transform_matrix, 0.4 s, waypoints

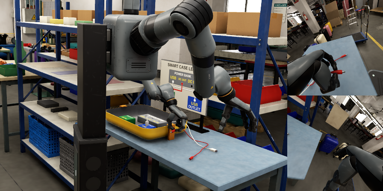R 389 -293 261, 0 0 -100, 100 0 0, 96, tips 17 -13 122, 29 106 123, 6 107 125, -18 107 121. L 346 159 96, -21 -15 -97, -68 73 3, 1, tips 17 -31 108, 24 -53 109, 6 -44 66, -13 -42 59. Base. Camera -326 -1365 651, 30 93 -22, 95 -30 4
right matrix: -0.001 1.000 -0.001 0.389 1.000 0.001 0.001 -0.293 0.001 -0.001 -1.000 0.261; gripper: 0.096; thumb: 0.017 -0.013 0.122; index: 0.029 0.106 0.123; middle: 0.006 0.107 0.125; ring: -0.018 0.107 0.121
left matrix: -0.699 -0.684 -0.209 0.346 -0.668 0.729 -0.151 0.159 0.256 0.034 -0.966 0.096; gripper: 0.001; thumb: 0.017 -0.031 0.108; index: 0.024 -0.053 0.109; middle: 0.006 -0.044 0.066; ring: -0.013 -0.042 0.059
base: 0.000 0.000 0.000

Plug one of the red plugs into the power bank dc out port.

left matrix: -0.845 -0.534 0.023 0.355 -0.534 0.845 -0.001 0.260 -0.019 -0.013 -1.000 0.122; gripper: 0.000; thumb: 0.019 -0.039 0.105; index: 0.024 -0.046 0.105; middle: 0.006 -0.045 0.064; ring: -0.013 -0.043 0.057
